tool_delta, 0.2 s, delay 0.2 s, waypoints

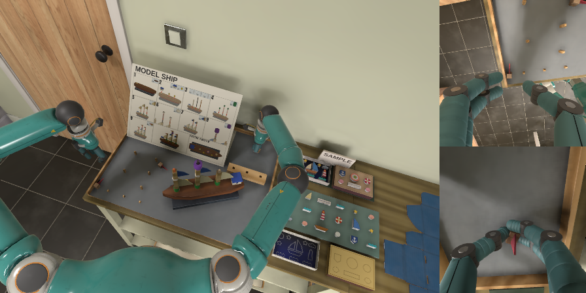R 243 1010 670, -1 100 1, 33 0 95, 2, tips 0 -12 145, 12 0 144, -12 13 147. L -373 855 503, 0 100 0, 87 0 -49, 27, tips 0 22 145, 12 -22 146, -12 -22 147. Base. Camera 1839, 6 83 55, 100 -8 0

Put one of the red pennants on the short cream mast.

R500500492498503500498t500506498i500500500m500492497 L500499500499500500501t500500500i500500500m500500500 B500500500
